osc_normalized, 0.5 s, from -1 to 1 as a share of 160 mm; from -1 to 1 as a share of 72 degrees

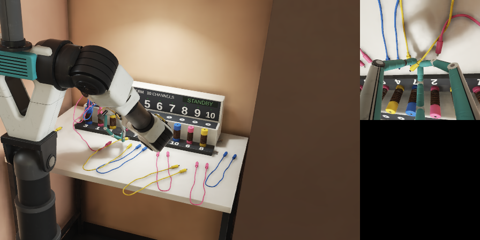R 532 -80 39, 20 -18 -96, 64 77 -1, 4, tips 0 -15 198, 2 3 196, -5 4 198. Base. Camera -886 -646 864, 88 19 -43, 25 -97 8

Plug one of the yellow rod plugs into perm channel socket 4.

[0.029, 0.016, 0.519, 0.264, -0.389, -0.523, 0.66, 0.000, 0.041, -0.024, -0.051, -0.031, -0.038, 0.058, -0.031, -0.045, 0.000, 0.000, 0.000]
